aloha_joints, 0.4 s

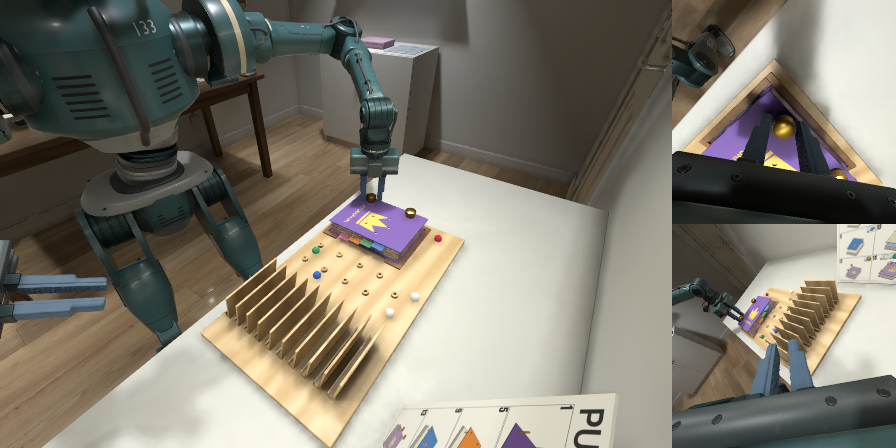R joints 72 78 -86 120 -41 33 -42, 415 -164 236, 26 87 -42, 80 -43 -41, 12. L joints 22 85 -44 117 76 -72 168, 329 400 66, 0 -1 -100, 69 72 -1, 30. Torso joints 387. Base. Camera 777 -105 522, -59 50 -63, 66 75 -2
[0.381, 1.487, -0.774, 2.039, 1.329, -1.257, 2.927, 0.27, 1.255, 1.364, -1.497, 2.087, -0.710, 0.583, -0.739, 0.11, 0.387, 0.000, 0.000, 0.000]

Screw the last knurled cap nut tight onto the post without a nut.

[0.382, 1.484, -0.774, 2.039, 1.327, -1.259, 2.924, 0.00, 1.255, 1.364, -1.497, 2.087, -0.710, 0.583, -0.739, 0.11, 0.387, 0.000, 0.000, 0.000]
